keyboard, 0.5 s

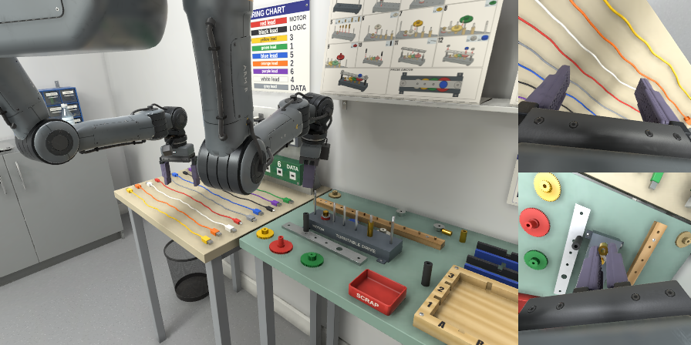R 120 346 838, -7 99 12, 28 -9 95, 12. L -274 385 991, 0 100 0, -97 0 25, 94. Base. Camera 1261, -2 35 94, 100 5 0

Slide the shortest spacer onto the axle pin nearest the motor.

R> d27 f2 s21 k4 e27 j3 x12
